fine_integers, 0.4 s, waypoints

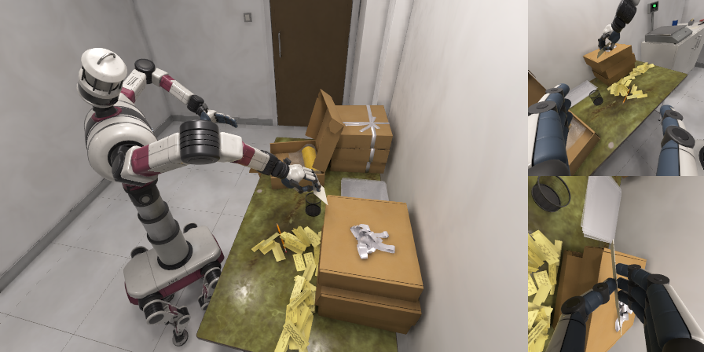R 617 -474 357, 71 -29 -64, 60 -23 77, 0, tips 0 -8 144, 23 7 146, 0 7 146, -23 6 146. L 467 48 418, 18 -92 -34, -96 -8 -28, 126, tips 0 76 145, 23 -74 147, 0 -74 147, -23 -74 147. Camera 106 -1087 1078, 34 69 -64, 86 -51 -9
61729,-47433,35727,19385,13155,6003,0,0,-750,14390,2303,727,14607,0,662,14629,-2303,613,14629,46702,4766,41810,14521,-16285,13090,12610,0,7575,14485,2303,-7410,14652,0,-7410,14652,-2303,-7410,14652

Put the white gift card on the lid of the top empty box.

66845,-55530,34376,19169,11720,5993,0,0,-250,14190,2303,275,14419,0,266,14418,-2303,254,14428,46718,4761,41780,14521,-16282,13080,12610,0,7575,14485,2303,-7410,14652,0,-7410,14652,-2303,-7410,14652
